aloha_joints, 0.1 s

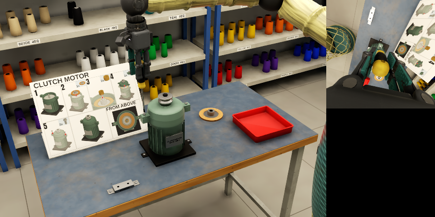R joints 109 17 83 81 108 92 -9, 801 74 362, 0 -1 -100, 95 -30 0, 31. Torso joints 623. Base. Camera -16 837 882, 59 -63 -52, -74 -67 -3
[1.899, 0.293, 1.447, 1.410, 1.883, 1.601, -0.160, 0.28, 0.623, 0.000, 0.000, 0.000]

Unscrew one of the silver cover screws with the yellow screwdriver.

[1.929, 0.292, 1.402, 1.409, 1.919, 1.565, 0.287, 0.00, 0.623, 0.000, 0.000, 0.000]
